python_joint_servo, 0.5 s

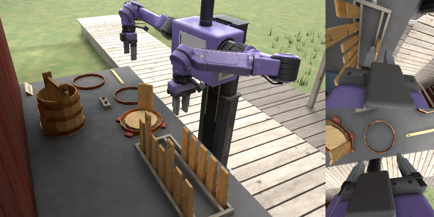R joints 136 77 67 138 -26 -121 111, 330 -249 1053, 0 0 -100, -16 -99 0, 94. L joints 136 71 55 121 -37 -111 -12, 417 293 1025, 0 -1 -100, -100 7 0, 30. Torso joints 731. Base. Camera 1002 1007 1595, -49 -70 -52, -82 57 1
right.servo_j([2.374, 1.345, 1.176, 2.404, -0.447, -2.110, 1.930])
right.gripper.move(0.094)
left.servo_j([2.373, 1.245, 0.964, 2.111, -0.649, -1.935, -0.215])
left.gripper.move(0.030)
torso.move(0.731)
base.move(0.000, 0.000, 0.000)

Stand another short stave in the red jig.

right.servo_j([2.375, 1.345, 1.176, 2.405, -0.446, -2.111, 1.932])
left.servo_j([2.292, 1.365, 0.907, 2.071, -0.826, -1.880, -0.468])
base.move(0.000, 0.000, -0.001)
